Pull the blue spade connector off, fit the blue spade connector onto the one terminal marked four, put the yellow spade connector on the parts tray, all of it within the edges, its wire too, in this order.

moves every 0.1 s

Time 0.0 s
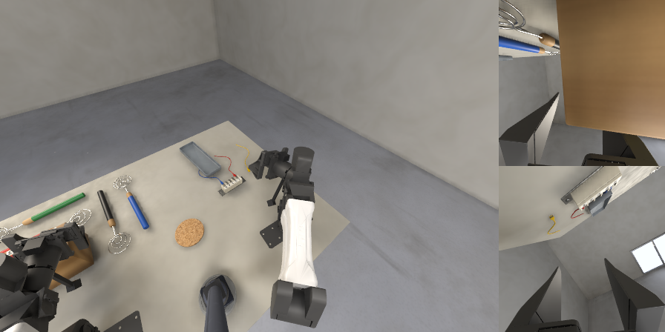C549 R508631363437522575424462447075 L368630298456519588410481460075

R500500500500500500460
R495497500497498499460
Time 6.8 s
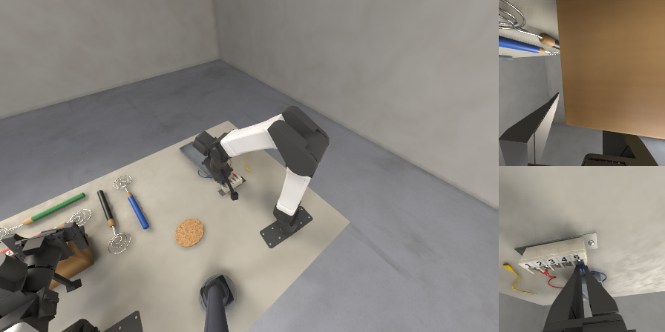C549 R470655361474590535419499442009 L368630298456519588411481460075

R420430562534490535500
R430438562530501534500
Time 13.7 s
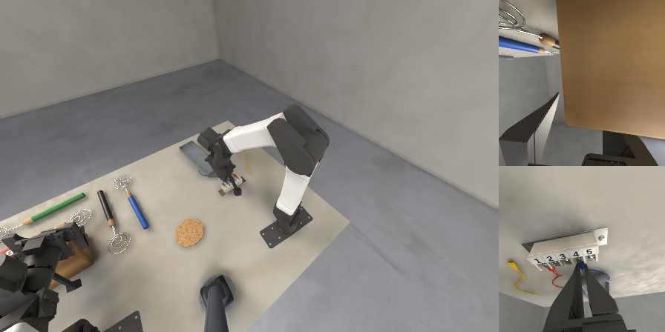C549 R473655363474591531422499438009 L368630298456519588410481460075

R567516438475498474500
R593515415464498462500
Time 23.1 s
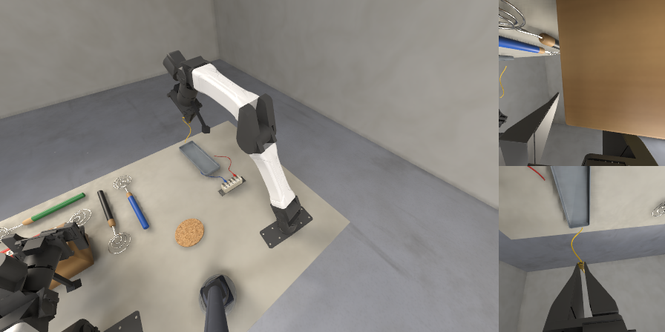C549 R438609401452578541433498426009 L368630298457519588410481460075

hold
hold
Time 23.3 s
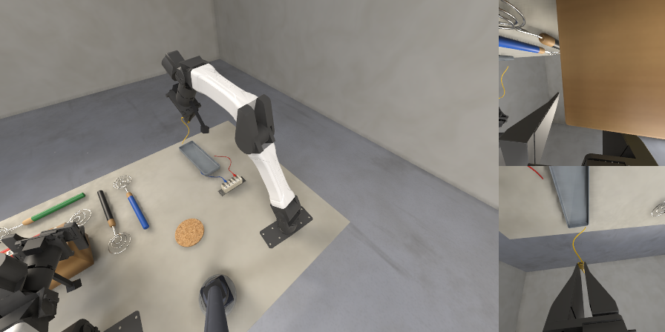C549 R437609401452578541433498426009 L368630298456519588410481460075

hold
hold
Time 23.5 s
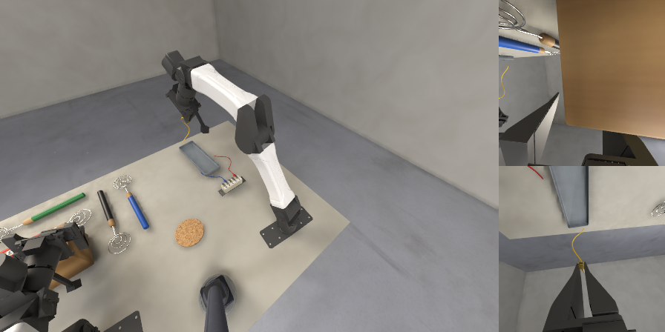C549 R437609401452578541433498426009 L368630298456519588410481460075

hold
hold
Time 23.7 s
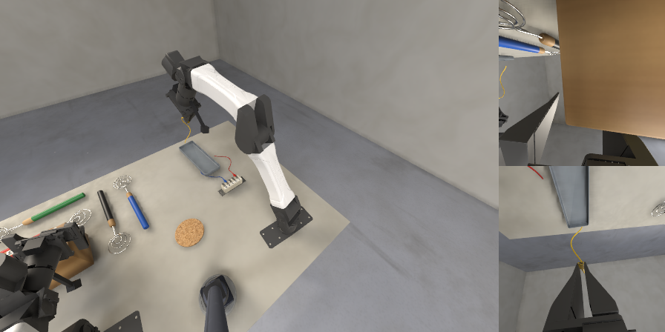C549 R437609401452578541433498426009 L368630298456519588410481460075

hold
hold
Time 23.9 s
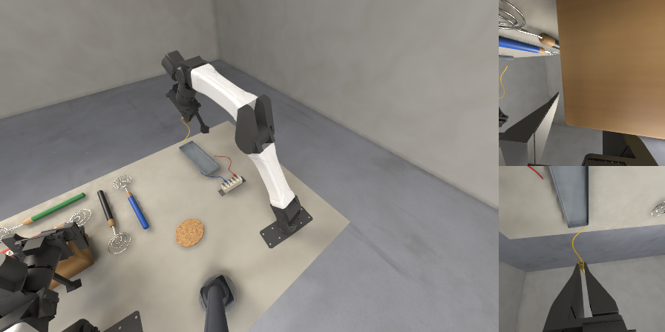C549 R437609401452578541433498426009 L368630298456519588410481460075

R499507500500500500500
R500511500
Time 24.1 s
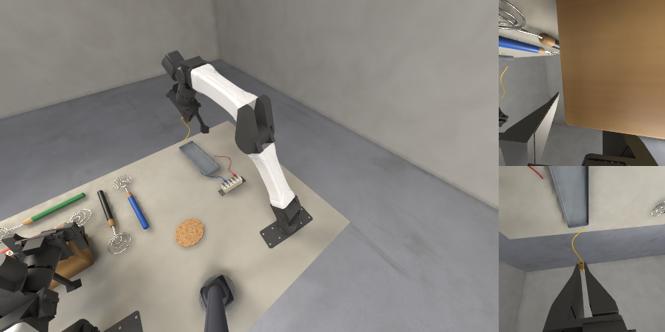C549 R437610401452577541433498426009 L368630298456519588410481460075

R503522493
R506526485500500499500
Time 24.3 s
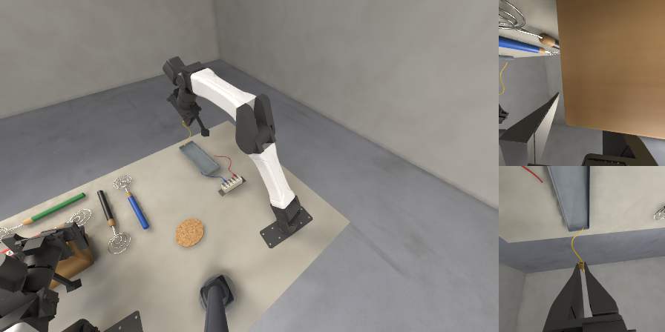C549 R437615401453579540433498426009 L368630298456519588410481460075

R511524477499501499500
R513520471499501499500
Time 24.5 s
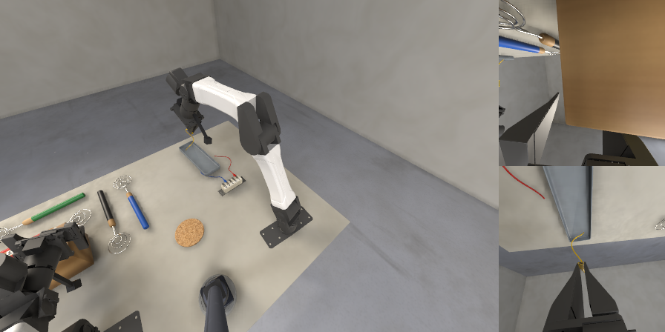C549 R440622397455581538433498426009 L368630298456519588410481460075

R515521468498500499500
R516526468498500498500
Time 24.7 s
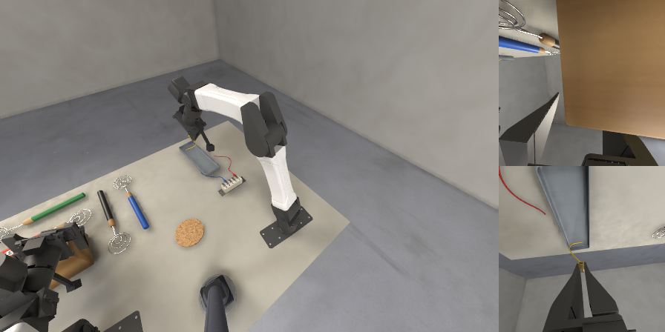C549 R442626391456582537433497426009 L368630298456519588410481460075

R516532470497500498500
R515536473497500497500
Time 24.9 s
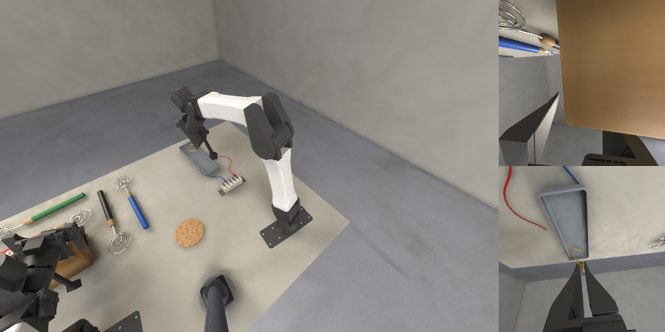C549 R445633385458584535433497426009 L368630298456519588410481460075

R513537477496500497500
R511537481496500498500
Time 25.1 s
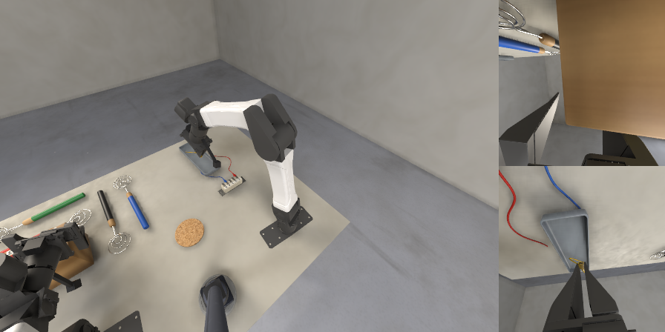C549 R448641381460586532433497426009 L368630298456519588410481460075

R512537488496500497500
R513537495496500497500
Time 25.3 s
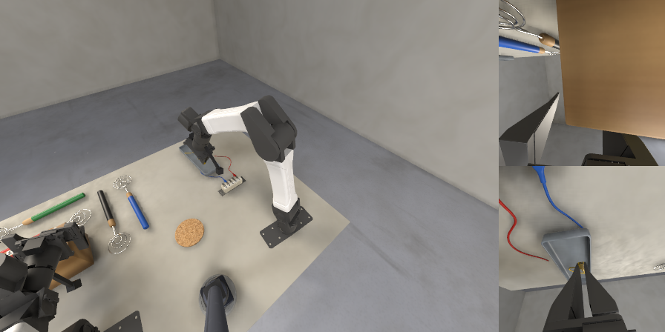C549 R451648379463588530433496426009 L368630298456519588410481460075

R509532497497499497500
R507529499497500497500
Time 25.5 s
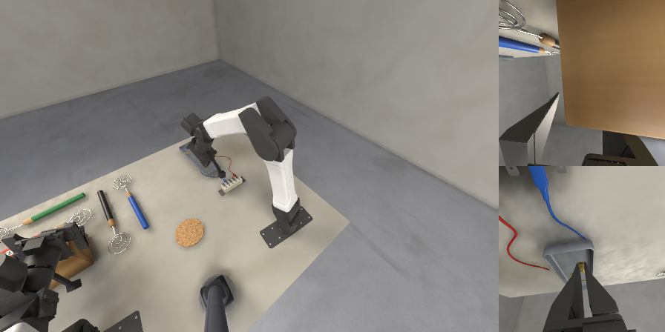C549 R452653378463589528433496426009 L368630298456519588410481460075

R507524498497500497500
R506519498
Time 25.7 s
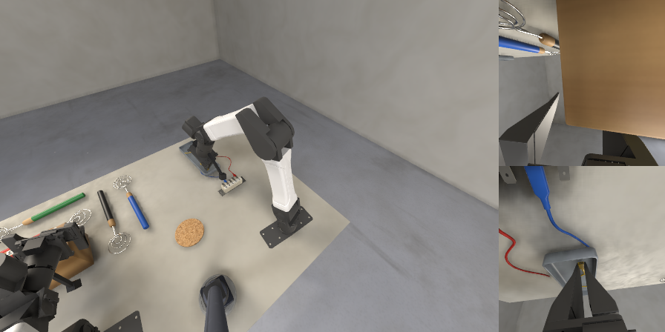C549 R453657378465589528433496426009 L368630298457519588410481460075

R504513498
hold
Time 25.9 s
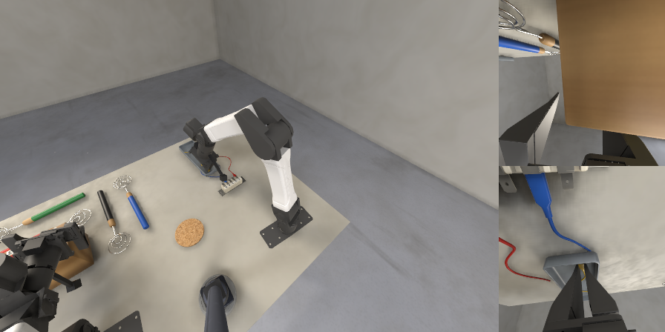C549 R453658378465590527433496426009 L368630298456519588410481460075

hold
R502507499499500499510
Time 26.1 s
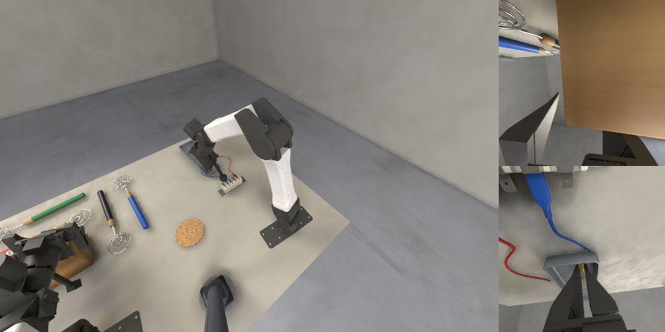C549 R453658378465590527433496426009 L368630298456519588410481460075

R501507499499500499508
hold
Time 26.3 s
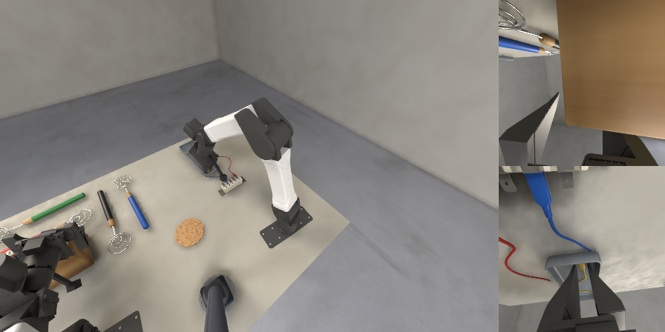C549 R453658378465590527433496426017 L368630298456519588410481460075

R502504500
R500492501500500500500
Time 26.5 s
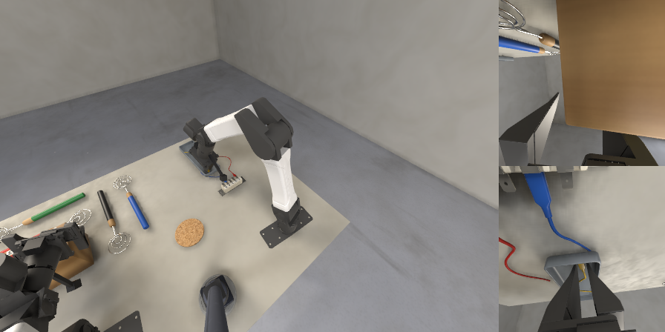C549 R453658378465590527433496426017 L368630298456519588410481460075

R499477501501500501523
R500458499502500503500
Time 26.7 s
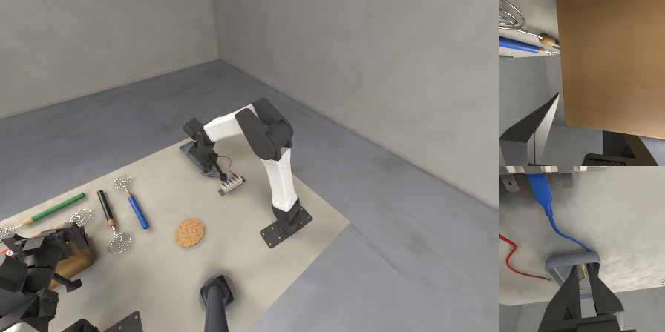C549 R454656378466590527433496426025 L368630298456519588410481460075

R502443498503500505500
R504436498504500507500
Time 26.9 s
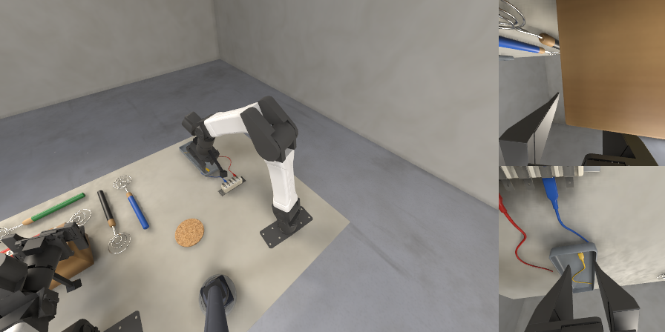C549 R455648377465589527433496426040 L368630298456519588410481460075

R505440496505500507500
R506455496504500505500
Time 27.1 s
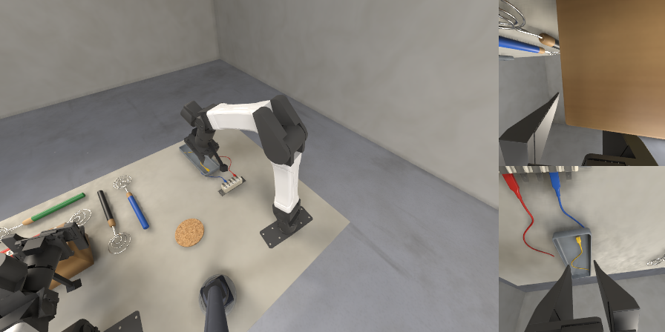C549 R455637376461587530433495426040 L368630298456519588410481460075

R506470497
R503483499501499502500
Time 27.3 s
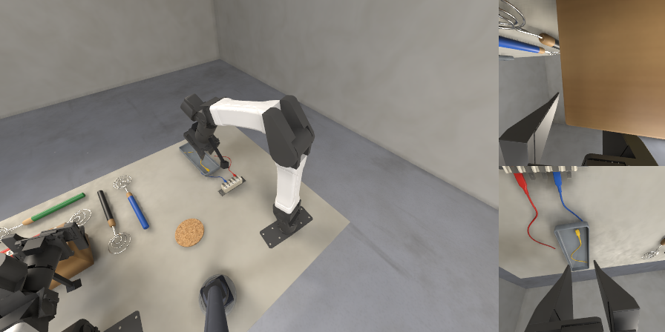C549 R456632376459586531433495426040 L368630298457519588410481460075

hold
hold
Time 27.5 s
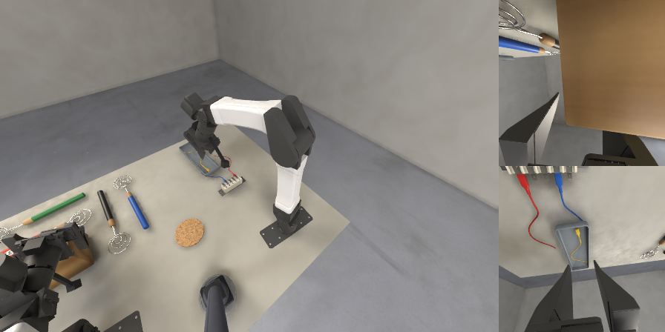C549 R457632376459586531434495425040 L368630298456519588410481460075

hold
hold
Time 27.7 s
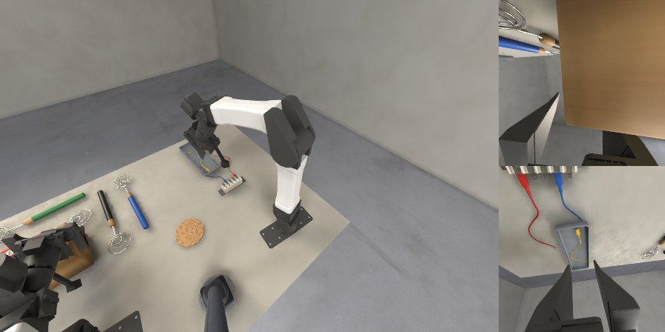C549 R457632376459586531434495425040 L368630298456519588410481460075

hold
hold
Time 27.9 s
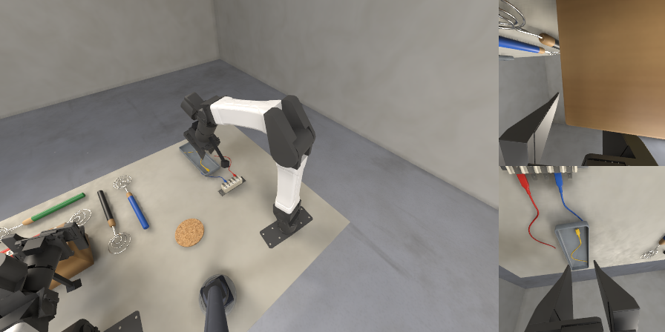C549 R457632376459586531434495425040 L368630298456519588410481460075

hold
hold
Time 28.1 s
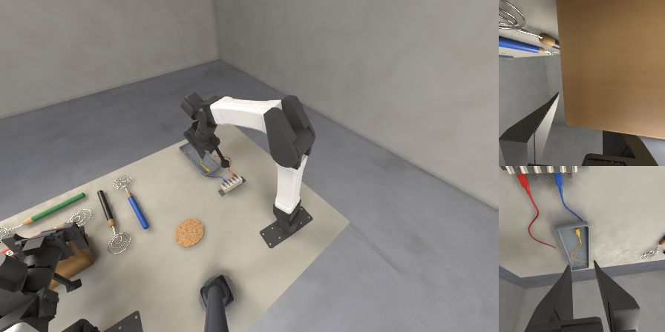C549 R457632376459586531434495425040 L368630298456519588410481460075

done
